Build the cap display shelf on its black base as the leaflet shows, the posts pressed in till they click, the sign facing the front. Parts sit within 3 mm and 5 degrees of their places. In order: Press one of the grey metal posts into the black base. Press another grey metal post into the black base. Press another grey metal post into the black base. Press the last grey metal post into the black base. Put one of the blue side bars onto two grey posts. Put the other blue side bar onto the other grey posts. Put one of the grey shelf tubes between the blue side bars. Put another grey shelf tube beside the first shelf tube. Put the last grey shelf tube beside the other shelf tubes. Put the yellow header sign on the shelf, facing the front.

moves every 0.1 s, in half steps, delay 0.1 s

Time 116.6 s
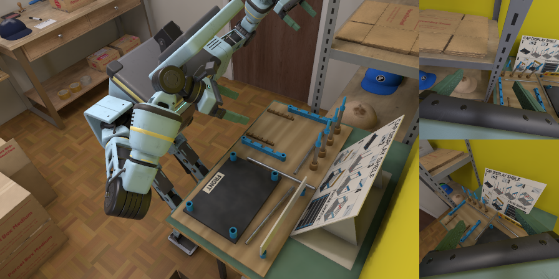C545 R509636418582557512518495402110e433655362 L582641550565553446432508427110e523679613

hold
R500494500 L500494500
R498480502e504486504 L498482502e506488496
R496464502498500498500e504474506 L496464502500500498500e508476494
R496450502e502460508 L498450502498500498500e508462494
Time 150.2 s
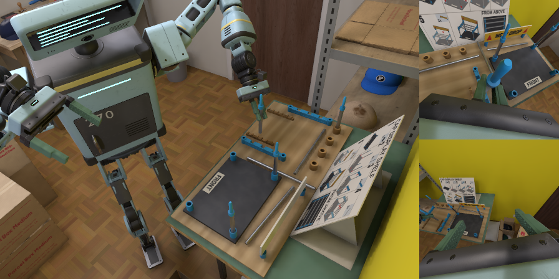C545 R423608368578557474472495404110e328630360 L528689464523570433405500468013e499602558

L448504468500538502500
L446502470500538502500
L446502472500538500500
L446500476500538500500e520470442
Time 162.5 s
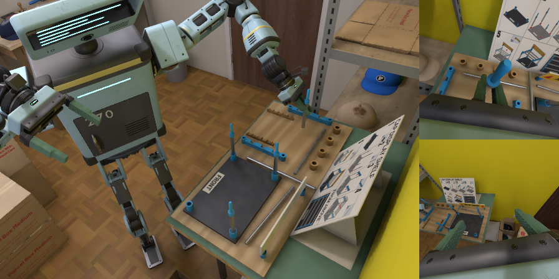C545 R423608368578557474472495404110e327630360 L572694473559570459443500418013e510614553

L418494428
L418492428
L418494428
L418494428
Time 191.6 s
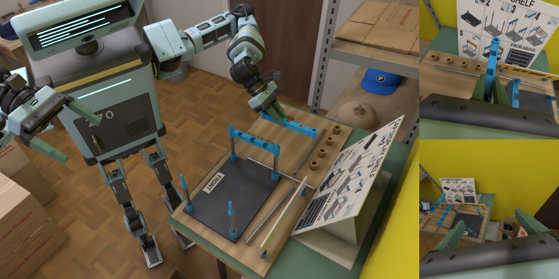C545 R423608368578557474472495404110e328630360 L543676444557571457440500420017e520631544

L426478424
L422484426e531564372
L418490430e519552364
L416494434502500498500e507544362
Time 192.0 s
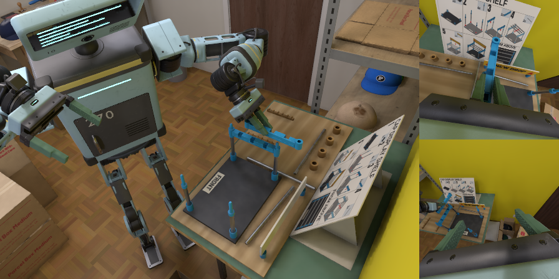C545 R423608368578557474472495404110e328630360 L527671428556571457440499420017e529646520

L414500434
L412500434e483522364
L410502434e479494372
L412498434498500500500e475468380
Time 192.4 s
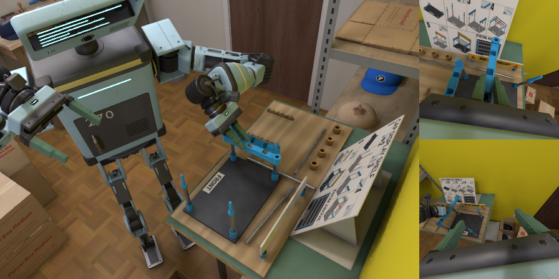C545 R423608368578557474472495404110e328629360 L509671413557571458440500420017e529654490

L414500436e467460386
L414498436e457456392
L414500436e450458398
L414506436e444458406
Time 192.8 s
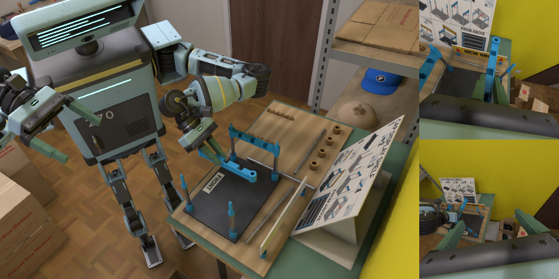C545 R423608368578557474472495404110e328630360 L490671399557570458440500420017e521646464

L430518448e452462428
L458526468e468472458
L480528486e486486482
L494514496
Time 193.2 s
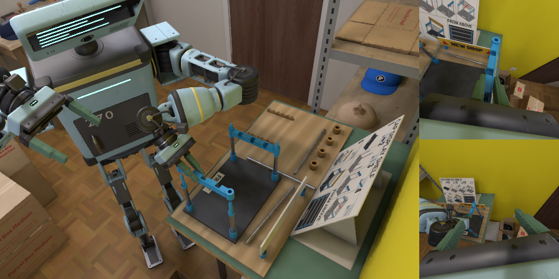C545 R423608367578557474472495404110e328630360 L475674388557571458440500420017e511638448

hold
hold
hold
hold
hold
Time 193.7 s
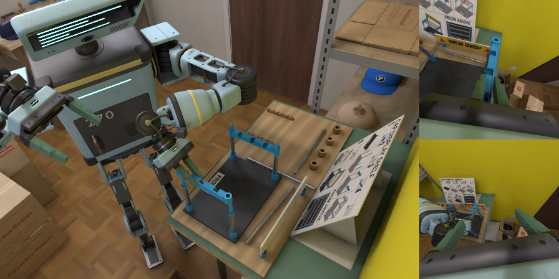C545 R423608368578557474472495404110e328630360 L474676387556571457440499420017e511638448

L504504504498500498500e502494504
L508508504e504488506
L506508502e504486504
L502510502e502488500
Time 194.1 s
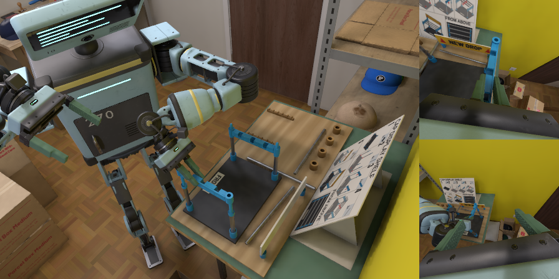C545 R423608368578557474472495404110e328629360 L475677388557570457440499420017e511636448

L500512500e500490500
L500514500e498490500
L500520500e496486498
L502530500e496484496
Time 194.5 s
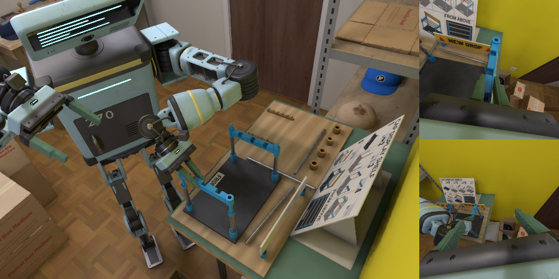C545 R423608368578557474472495404110e328629360 L475680388557570457440499420017e511634448

L502532500e494486494
L500530500e496496496
L500530500500500500500
L500530500
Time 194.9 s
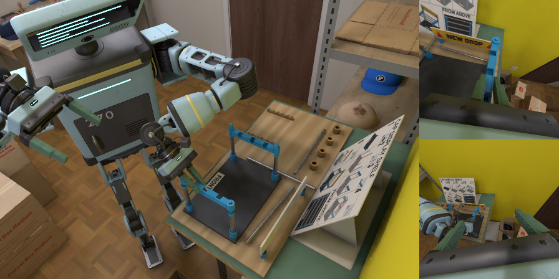C545 R423608368578557474472495404110e328630360 L475687388557570457440499420017e510632447

L500524502
L500512500
hold
hold
hold
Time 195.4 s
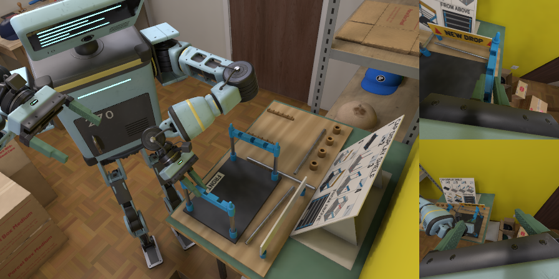C545 R423608368578557474472495404110e328630360 L475691388557570457440499420017e510634447

L500500500
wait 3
L500500500500500500513
hold
hold
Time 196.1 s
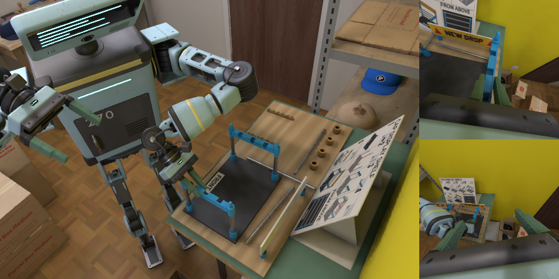C545 R423608368578557474472495404110e328630360 L475691388557570457440499420027e510634447

hold
L498490502
L494464508500498500500
L496450516500492502490e494452500
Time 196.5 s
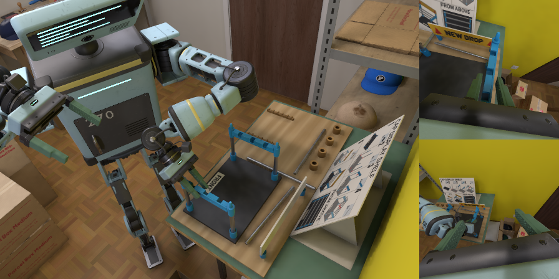C545 R423608368578557474472495404110e328630360 L475690388557570457440499420030e510634447

L506460524500478506500e492438500
L516480528500468508500e490444502
L524494528500464508500e492452504
L526498528498462508500e492454506
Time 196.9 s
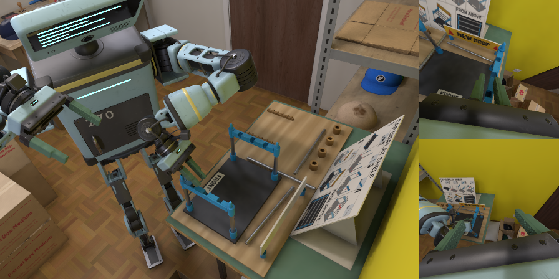C545 R423608368578557474472495404110e328630360 L476682393560572465452497412020e509623447

L524504530500462508500e494460506
L524500528498462508500e502476510
L526504524498462510500e504484512
L532510522498464508500e506484514
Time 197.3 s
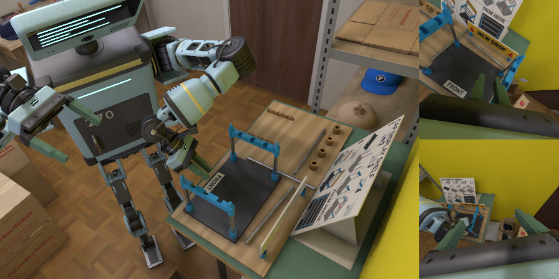C545 R423608368578557474472495404110e328630360 L481682399563576482479494402020e508615449

L538516518496464508500e510496514
L542524514496464508500
L548528508496464508500
L554534502496464506500
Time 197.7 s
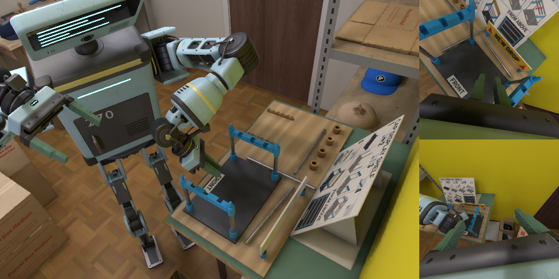C545 R423608368578557474472495404110e328630360 L489686403560580497507491401020e510615452

L558542498494464506500
L564546494494464506500
L570552488492464506500
L574556484492464506500
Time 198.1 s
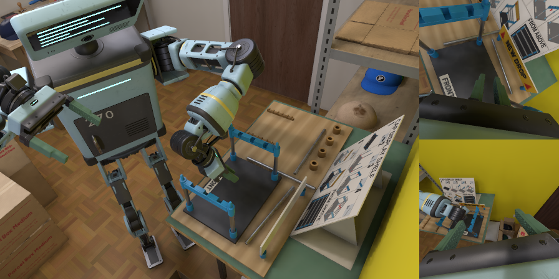C545 R423608368578557474472495404110e328630360 L502694403555583510534489407020e514622455

L574558484492466504500
L576558482492464504500
L574558482492464504500
L568552484492468502500
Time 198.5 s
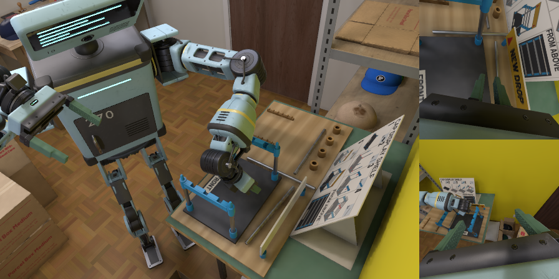C545 R423608368578557474472495404110e328630360 L518707399548586520559486420020e516631455

L552540486494476500500
L534526490494486500500
L514512494496494500500
hold
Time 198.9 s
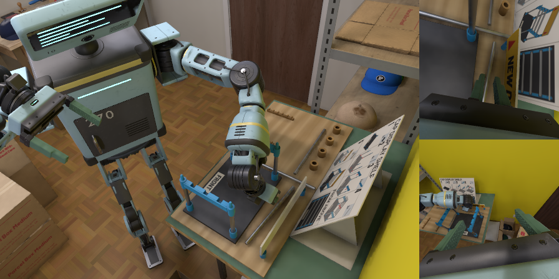C545 R423608368578557474472495404110e328630360 L530716396542587525573484434020e515639453

hold
hold
hold
L504522500
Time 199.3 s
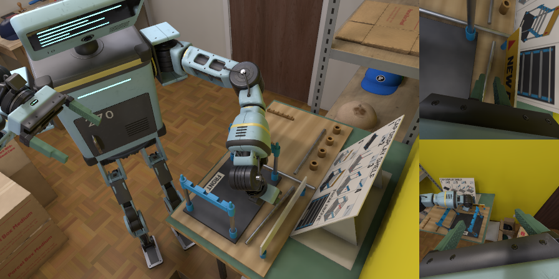C545 R423608368578557474472495404110e328630360 L530716396542587525574483435020e515639453

L508544500502500502500
L508554500
L508552498
L506538500
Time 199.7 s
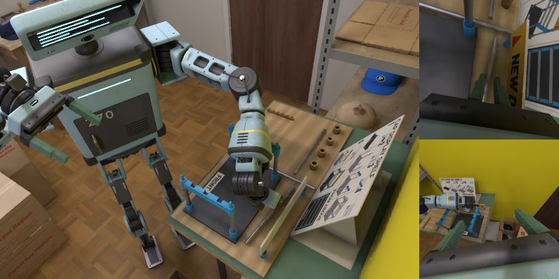C545 R423608368578557474472495404110e328630360 L532724396541587526574485435020e514644452

L504522500
L502508500
hold
hold
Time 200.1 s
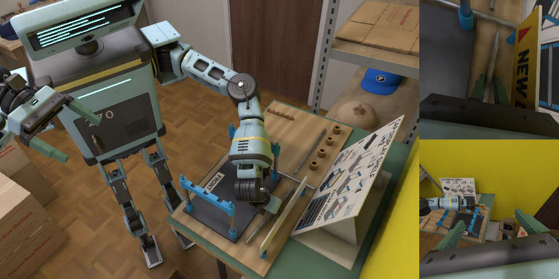C545 R423608368578557474472495404110e328629360 L533730396541587526574484435020e513647451

L500500500500502500480
hold
L500500500500500500500
hold
L500484500
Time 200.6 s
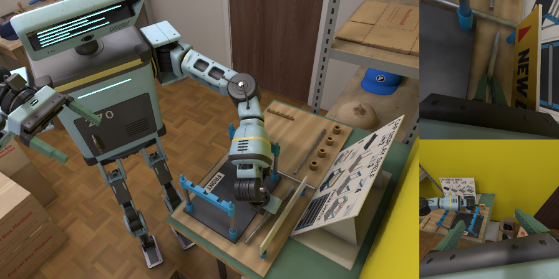C545 R423608368578557474472495404110e328630360 L533730396541587525574484434011e513647451

L500456500
L498424500e514452512
L494404504500498502500e514440514
L494394506502498502500e514440518
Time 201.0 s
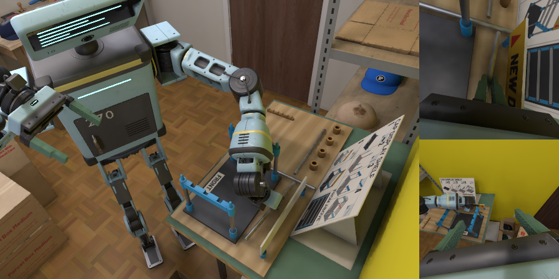C545 R423608368578557474472495404110e328630360 L532721396541587525573484434011e515642453

L492392506e510444518
L490394506502498502500e508446516
L490388504502498504500e504444516
L486394510e502450514
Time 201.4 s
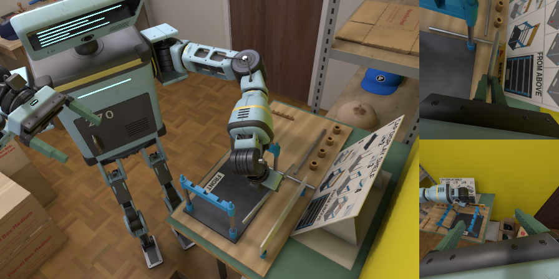C545 R423608368578557474472495404110e328629360 L531697397540588526574485435011e517629457

L480392512502498504500e500450516
L466408522504496508500e496446516
L446432536504492512500e496444520
L434472544506490514500e496452520
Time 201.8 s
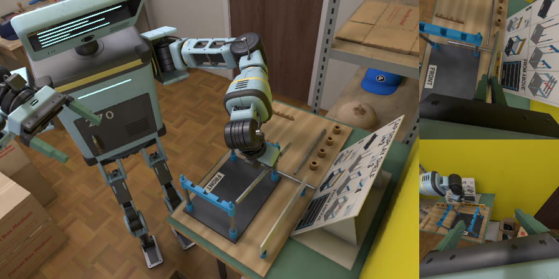C545 R423608368578557474472495404110e328630360 L526675400536589528576490435011e517618461

L432526546506492514500e504486516
L448556536504494512500e510514508
L472562520
L490542506502498504500
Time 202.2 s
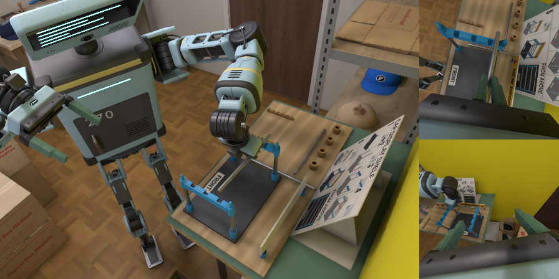C545 R423608368578557474472495404110e328630360 L513677409526591533580499439011e518613464

L498518500
hold
hold
hold
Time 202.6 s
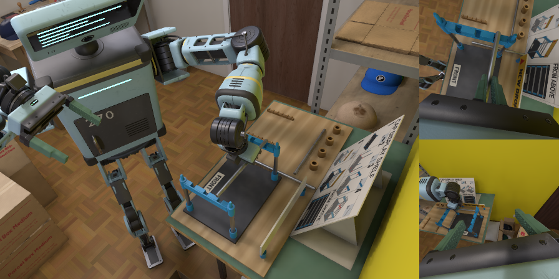C545 R423608368578557474472495404110e328630360 L511682410524591534580501440011e519616464

hold
L500506500
L500512500498498498500
L500518500
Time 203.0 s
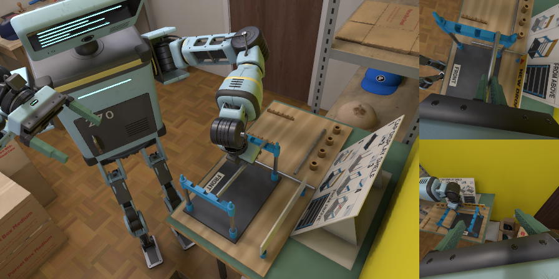C545 R423608368578557474472495404110e328630360 L511683410525591534580500440011e519616464

L500522502
L504516504
L506508506
L504504506502500500500
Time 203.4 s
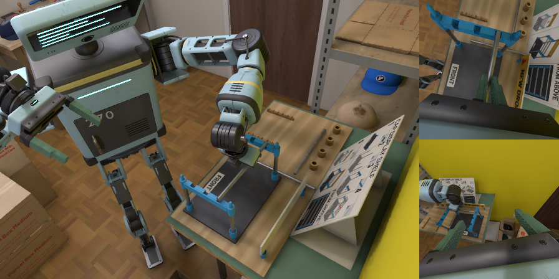C545 R423608368578557474472495404110e328630360 L512687411525591533581499441011e519618464

L502506504504500498500
L502510502504500496500
L502512500504500496500
L500512500506500496500
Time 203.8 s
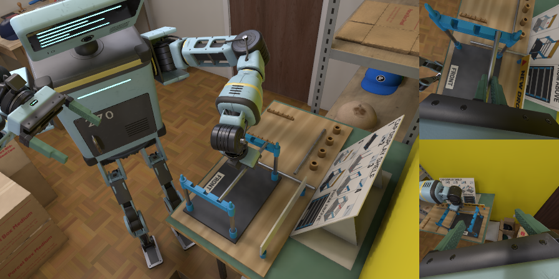C545 R423608368578557474472495404110e328630360 L512688411527590535581499441011e519619463

L500512500
hold
L500504500
hold
hold
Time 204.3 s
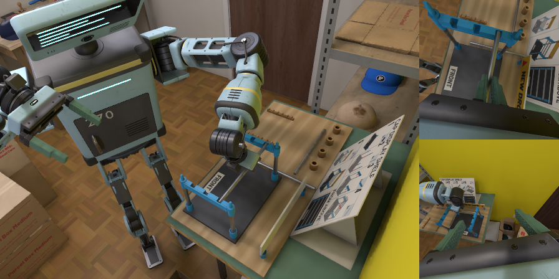C545 R423608368578557474472495404110e328630360 L512690411528589537581499441011e518620461

L500500500
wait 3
L500500500500500500513
hold
hold
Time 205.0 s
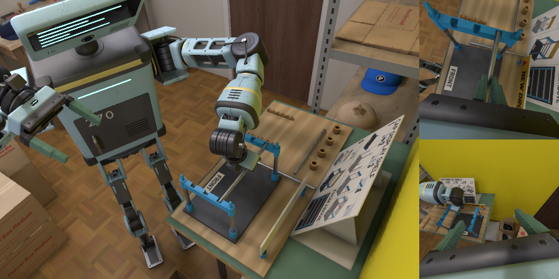C545 R423608368578557474472495404110e328630360 L512690411528589537581500441013e518620461

hold
L500490498500500500496
L500464494500502500500
L508450494498510498500
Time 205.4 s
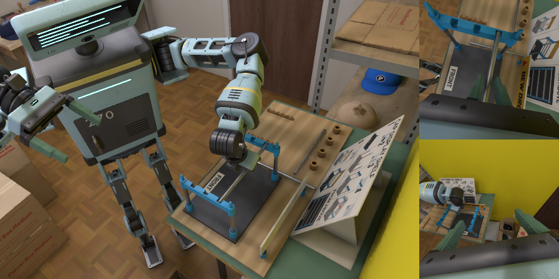C545 R423608368578557474472495404110e328630360 L512689411528588537581500441020e518619461

L528468500496522496500
L548492508496532494500
L556506510494536494500
L556508510492538494500e522496550
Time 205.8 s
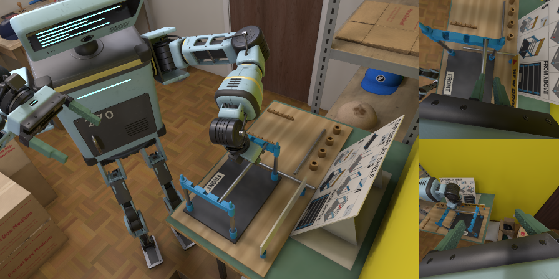C545 R423608368578557474472495404110e328630360 L518682411535588531571496430020e520616466

L554508510492536494500
L554508508492536494500
L554508508492536494500
L554510508490536496500
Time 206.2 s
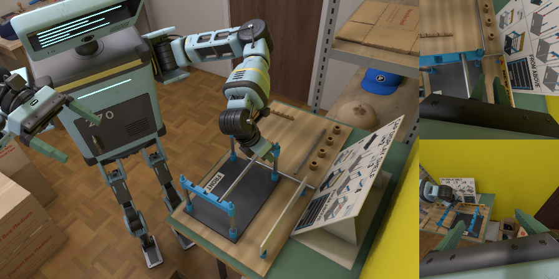C545 R423608368578557474472495404110e328630360 L530684413546588514549488413020e525617477

L552510508490536496500
L552508508490536496500
L550508508490538498500
L550508508490538498500e510518570
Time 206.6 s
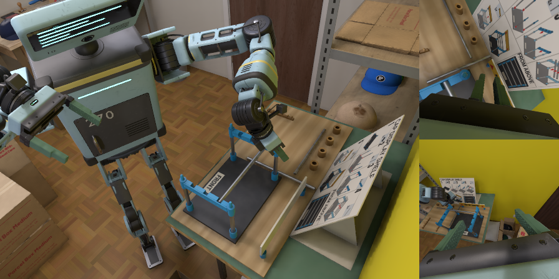C545 R423608368578557474472495404110e328630360 L541686414550587494523481405020e529620491

L550508508490536498500e506518566
L550510510492536500500e504526564
L546510510492536500500e502534562
L542514514490536500500e500538560
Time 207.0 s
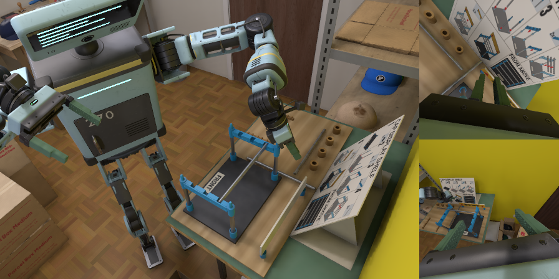C545 R423608368578557474472495404110e328629360 L552688416546585475496474404020e530625505

L536512518490536500500e496532560
L526514524490536498500e492524560
L512518530490534498500e488522564
L494528542492534496500
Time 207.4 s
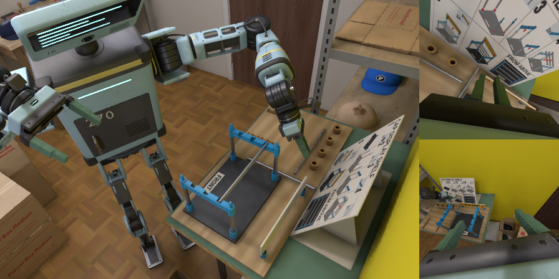C545 R423608368578557474472495404110e328629360 L560690420538582458470467410020e529632519

L470536554492530492500
L456548560492526490500
L458570548494518492500
L470590530496510494500
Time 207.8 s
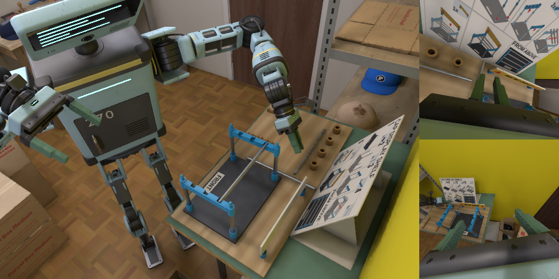C545 R423608368578557474472495404110e328630360 L555698431531578445449465421020e525639535

L482602510498506498500
L490596494
L488572484
L486542484e510512466
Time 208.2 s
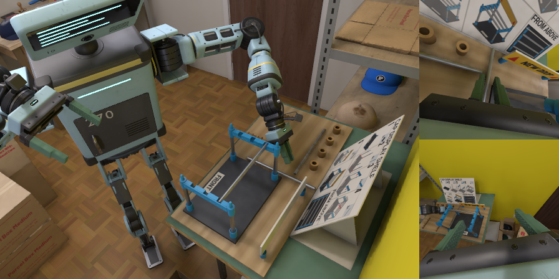C545 R423608368578557474472495404110e328630360 L550718434530576442444465425020e525640533

L492518490
hold
hold
L500500500
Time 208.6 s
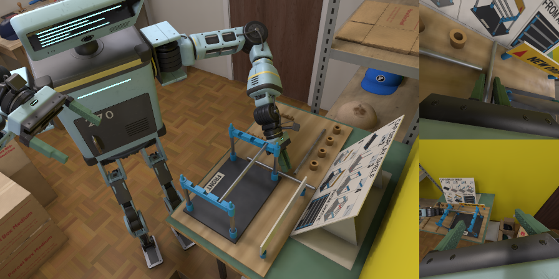C545 R423608368578557474472495404110e328630360 L549724432530576442444465425020e527642529

hold
hold
L496512498502500500500
L492524494
L494522494
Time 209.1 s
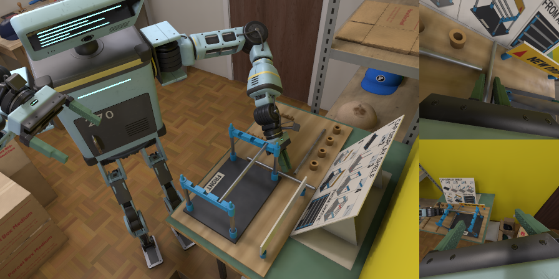C545 R423608368578557474472495404110e328630360 L548725432530576442444465425020e527642528

L496512496500498500500
hold
L500502500
hold
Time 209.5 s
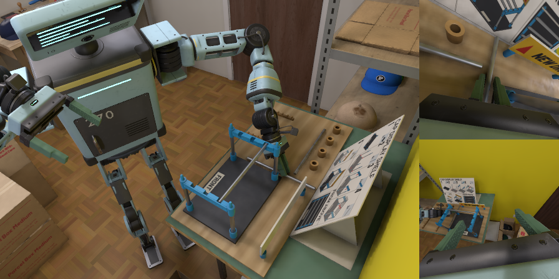C545 R423608368578557474472495404110e328630360 L547728431530576443445465424020e528643526

L500500500500500500480
hold
hold
hold
